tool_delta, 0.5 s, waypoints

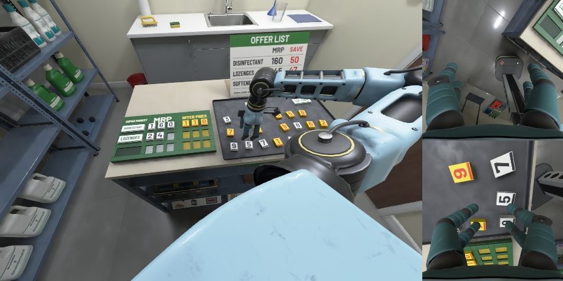R 149 454 370, 0 100 0, -2 0 -100, 46, tips 19 -31 131, 19 31 131, -19 31 131, -19 -31 131. L -478 250 73, 0 100 0, 77 0 64, 112, tips 19 66 131, 19 -66 131, -19 -66 131, -19 66 131. Base. Head -40 54. Camera 527, 0 81 58, 100 0 0

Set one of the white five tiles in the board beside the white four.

R714503511499501510501t500500500i500501500m500500500r500500500 L500500500500500500500 B500500500
